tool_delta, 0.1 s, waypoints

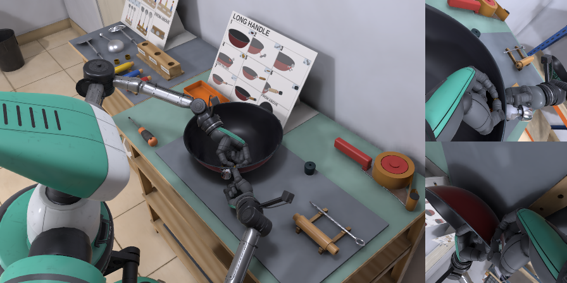R -10 868 806, -39 -28 88, 11 93 34, 0, tips 19 36 106, 20 55 108, 6 45 63, -10 43 56, -22 42 51. L -5 868 807, -3 38 -92, -94 -34 -11, 0, tips 19 -36 106, 19 -55 108, 6 -45 63, -10 -43 56, -22 -42 51. Base. Camera 952, -5 68 73, 100 8 0

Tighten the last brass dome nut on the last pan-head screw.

R500500501500500500501t502508495i501492496m500499502r500500500l500500500 L499500500500500498500t500502500i500498500m500500500r499500500l501501501 B500500500
